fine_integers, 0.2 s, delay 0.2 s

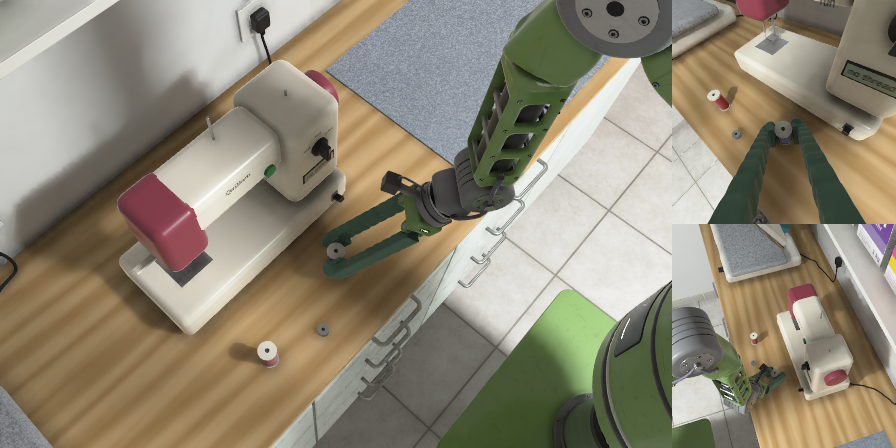R 632 198 61, 44 45 -77, 72 -70 0, 30. Camera 347 529 1055, 29 -34 -90, -73 -68 1
63161,19848,6086,-25214,-10627,-9016,2951

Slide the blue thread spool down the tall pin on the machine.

64524,20233,15431,-25218,-10631,-8969,139
